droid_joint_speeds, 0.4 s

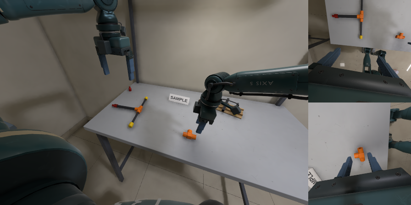R joints 116 5 -124 81 -54 64 -39, 485 6 89, -1 5 -100, -99 -14 0, 47. L joints -19 129 36 98 128 -95 28, 401 336 298, 0 0 -100, 0 -100 0, 110. Torso joints 354. Base. Camera 108 39 448, 73 36 -58, 44 -90 0

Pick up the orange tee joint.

[-0.10, -0.04, -0.05, -0.03, -0.06, -0.07, 0.05, 0.58, 0.00, 0.00, 0.00, 0.00, 0.00, 0.00, 0.00, 0.00, 0.000, 0.000, 0.000, 0.000]
